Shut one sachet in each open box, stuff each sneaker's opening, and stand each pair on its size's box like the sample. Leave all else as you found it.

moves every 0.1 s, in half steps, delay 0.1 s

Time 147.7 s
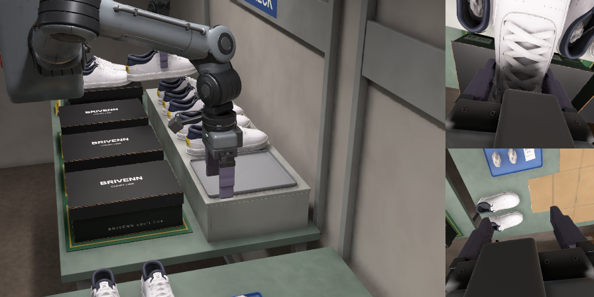C525 R496645514500600500528500404094e436546477 L436665808500600500533500406074e388579750

B468439500
B469440501
B470442501
B471446500
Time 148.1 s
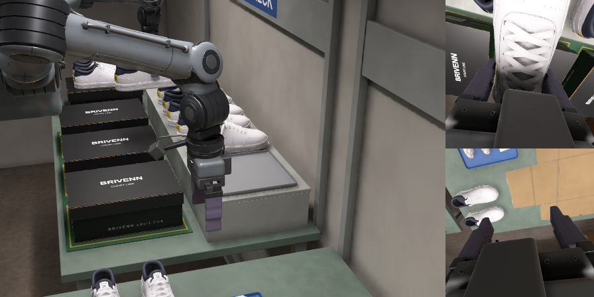C525 R490644484500600500528500404094e430546447 L429665778500600500533500406074e382579720

B473450500
B476453500
B478457501
B481463501
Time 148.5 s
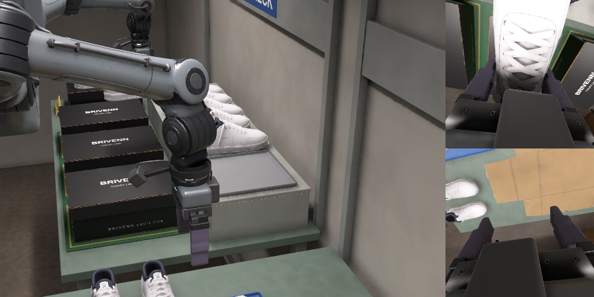C525 R485645460500600500528500404094e426546424 L424665753500600500533500406074e377579697

B483469500
B486475500
B490480500
B493486500
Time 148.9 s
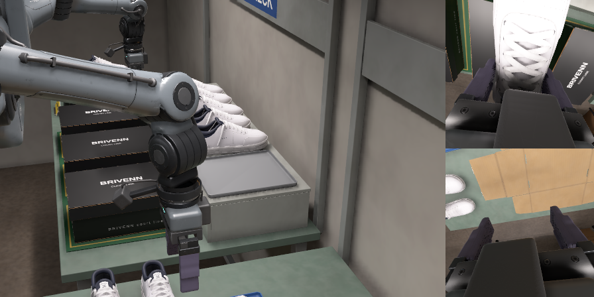C525 R482644445500600500528500404094e423546411 L421665739500600500534500406074e374579684

B496493500
hold
hold
hold
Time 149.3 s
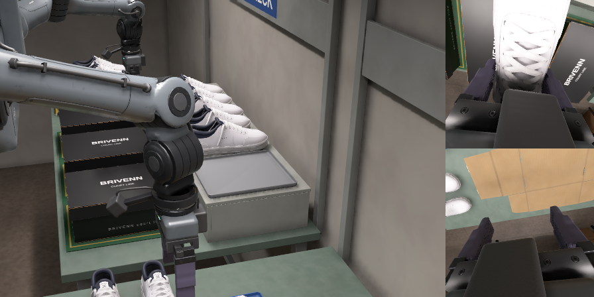C525 R482645443500600500528500404094e423546409 L420665736500600500534500406074e374579682

hold
L499508472
L498520442
L498530418500502500500
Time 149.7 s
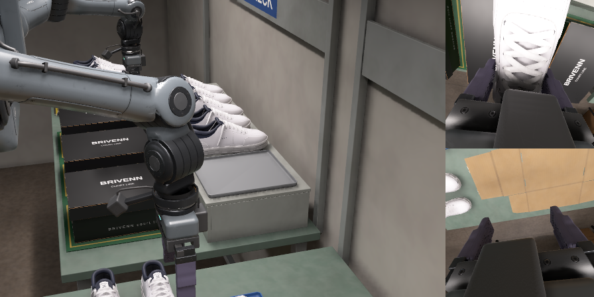C525 R482645443500600500528500404094e423546409 L421667732500600500534500406074e367580683

L499534406
L500538400
L498538400
L499538398499502498500
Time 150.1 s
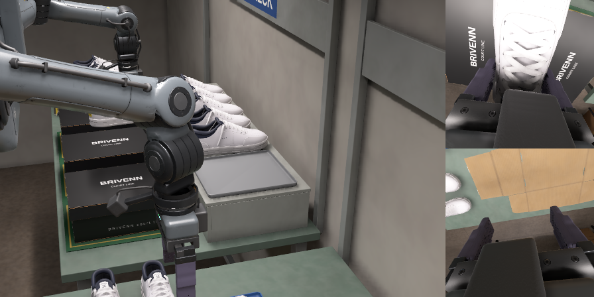C525 R482645443500600500528500404094e423546409 L420675711500600501533500406074e356583683

L498538397
L498538400498502501500
L499538398498504501500
L499538398e514502503
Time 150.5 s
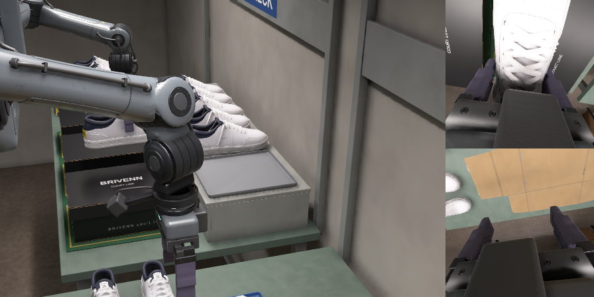C525 R482645443500600500528500404094e423546409 L420684688500600500532500405074e354585683

L498538400e520502502
L499538401e532504501
L499540401500502500500
L499542406
